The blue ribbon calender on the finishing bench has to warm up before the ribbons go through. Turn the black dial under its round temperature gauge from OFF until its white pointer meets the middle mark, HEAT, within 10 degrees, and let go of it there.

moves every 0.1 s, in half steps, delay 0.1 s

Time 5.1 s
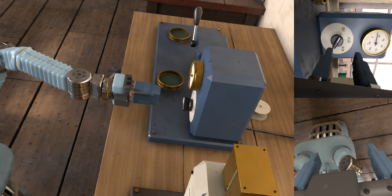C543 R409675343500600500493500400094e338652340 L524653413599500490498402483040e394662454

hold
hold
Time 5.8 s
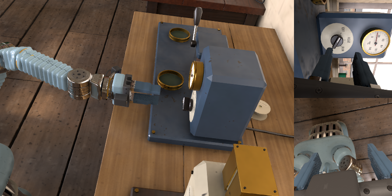C543 R409675343500600500493500400094e338652340 L524653413599500490498401483040e394662454

hold
L498496499
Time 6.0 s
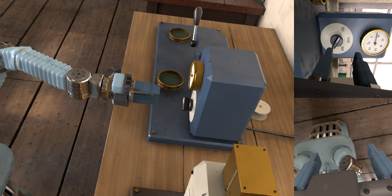C543 R409675343500600500493500400094e338652340 L524653413599500490498401483040e394662454

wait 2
L511504498509500499500
L527512495517498500500
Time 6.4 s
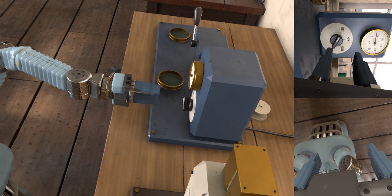C543 R409675343500600500493500400094e338652340 L524653413599500490498402483040e395663454

L551518492528498499500
L568516492535498497500
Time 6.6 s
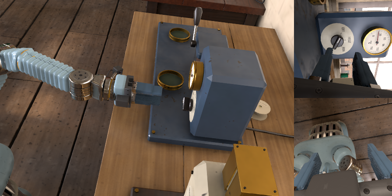C543 R409675343500600500493500400094e338652340 L528655412600500490498403475040e399665451

L578512493537496496500
L576506494533496496500
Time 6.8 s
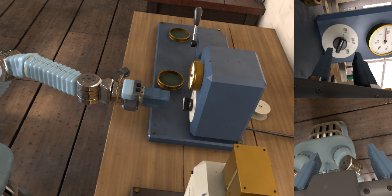C543 R409675343500600500493500400094e338652340 L535657411600501491497407463040e406670446

L556498496522498497500
L536496500513500498500
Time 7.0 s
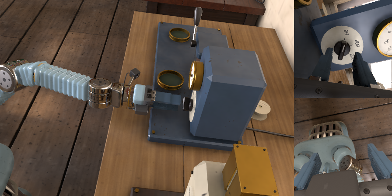C543 R409675343500600500493500400094e337652340 L543658410600501492497412453040e413677443

L516494501
hold
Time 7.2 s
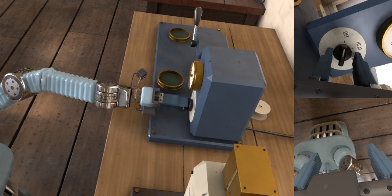C543 R409675343500600500493500400094e337652340 L546657410600500492496414450040e415680442

hold
hold
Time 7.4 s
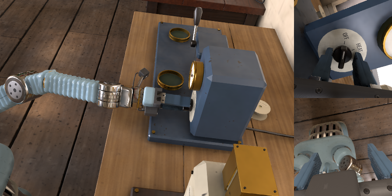C543 R409675343500600500493500400094e337652340 L546657410600500492496414450040e416680441

L497498501500500500460
hold
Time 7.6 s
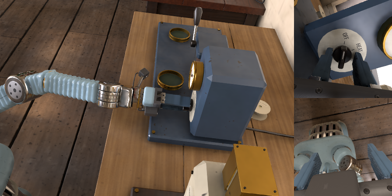C543 R409675343500600500493500400094e337652340 L546657410600500492496414450040e416680441

hold
hold
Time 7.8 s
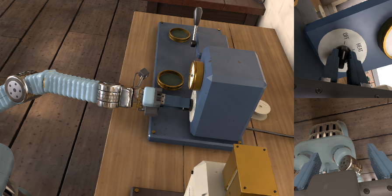C543 R409675343500600500493500400094e338652340 L546658410600500492496414450010e416680442

hold
hold
L498494499507500498500
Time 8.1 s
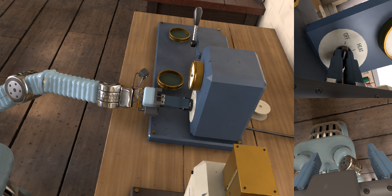C543 R409675343500600500493500400094e338652340 L546658410600500492496414450010e416680442

L498494499522500497500
L498494499543500498500
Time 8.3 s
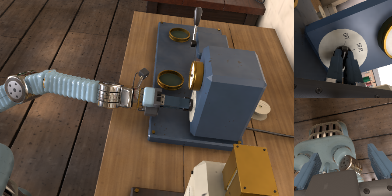C543 R409675343500600500493500400094e338652340 L546658410600500493496417445010e415680442

L498494499563500496500
L498494499576500494500
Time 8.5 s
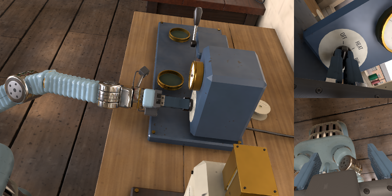C543 R409675343500600500493500400094e338652340 L546658410600500493495430429010e416680442

L498494499587500494500
L498494499584500495500
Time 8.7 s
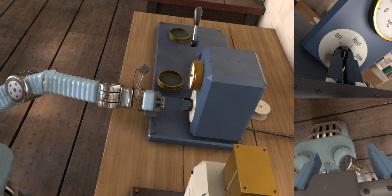C543 R409675343500600500493500400094e338652340 L546658410600500493494453412010e416680442

L498494499576500494500
L498494499559500495500
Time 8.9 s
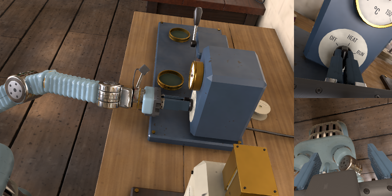C543 R409675343500600500493500400094e338652340 L546658410600500493493479402010e416680442

L498494499541500497500
L498494499524500498500
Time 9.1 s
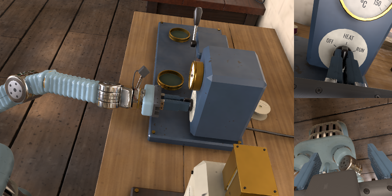C543 R409675343500600500493500400094e337652340 L546658410600500493493495400010e416680442

hold
L498494499503500499500
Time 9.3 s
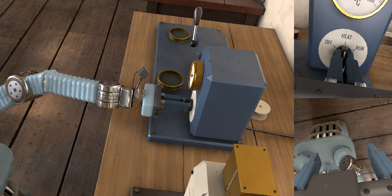C543 R409675343500600500493500400094e337652340 L546658410600500493493499400010e416680442

hold
hold
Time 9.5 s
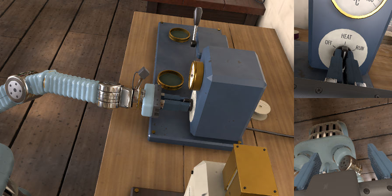C543 R409675343500600500493500400094e337652340 L546658410600500493493500400010e416680442

L496494501498500499540
L496494501500500500540
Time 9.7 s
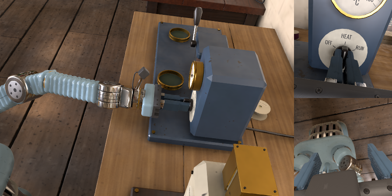C543 R409675343500600500493500400094e338652340 L546658410600500493493500400013e416680442

L494496500500500500540
L491500501500500500540
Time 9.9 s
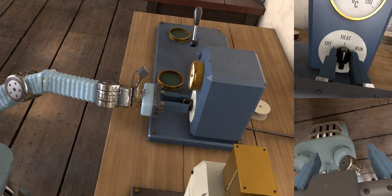C543 R409675343500600500493500400094e337652340 L546657410600501493493500400041e415680442

L474498502501500498540
L452494505501500498538
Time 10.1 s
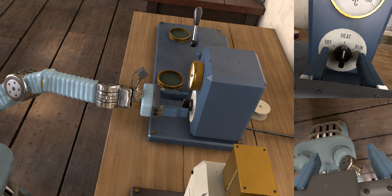C543 R409675343500600500493500400094e338652340 L544657410600500493493500400070e413677443

L424496506e426434538
L404498507
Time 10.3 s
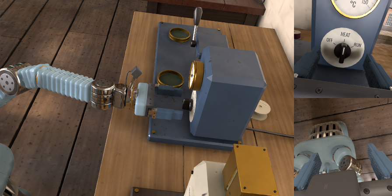C543 R409675343500600500493500400094e338652340 L537657411600500493493500400094e406670446

L398498507497500501500
L405498506
